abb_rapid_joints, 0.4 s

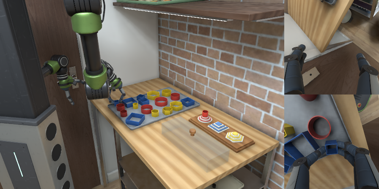R joints -20 6 88 -40 -93 -92, 498 -146 37, 0 0 -100, -33 94 0, 25, tips 0 -22 145, 12 21 146, -12 21 146. L joints -18 -8 112 4 -108 -3, 458 79 99, 53 -27 -80, -76 26 -60, 126, tips 0 75 145, 12 -74 147, -12 -74 147. Torso joints 769. Base. Camera -713 -603 682, 88 21 -43, 21 -98 -4
T_ROB_R: MoveAbsJ [-19.7,5.5,87.5,-39.9,-92.5,-91.6], vmax, fine, tool0;
T_ROB_R: g_MoveTo 25.4;
T_ROB_R: Set_thumb [0.0,-21.6,144.8];
T_ROB_R: Set_index [11.5,20.9,146.5];
T_ROB_R: Set_middle [-11.5,21.1,146.4];
T_ROB_L: MoveAbsJ [-17.8,-8.2,112.2,3.7,-107.5,-3.4], vmax, fine, tool0;
T_ROB_L: g_MoveTo 126.1;
T_ROB_L: Set_thumb [0.0,75.2,145.4];
T_ROB_L: Set_index [11.5,-74.1,146.5];
T_ROB_L: Set_middle [-11.5,-74.1,146.5];
Set_torso [768.8];
Set_base [0.0,0.0,0.0];

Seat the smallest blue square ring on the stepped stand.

T_ROB_R: MoveAbsJ [-12.0,1.4,99.6,-40.3,-97.7,-97.8], vmax, fine, tool0;
T_ROB_R: g_MoveTo 10.9;
T_ROB_R: Set_thumb [0.0,-13.5,142.0];
T_ROB_R: Set_index [11.5,12.8,144.5];
T_ROB_R: Set_middle [-11.5,14.6,144.3];
T_ROB_L: MoveAbsJ [-17.8,-8.2,112.3,3.6,-107.6,-3.4], vmax, fine, tool0;
Set_base [-0.1,-0.3,0.0];
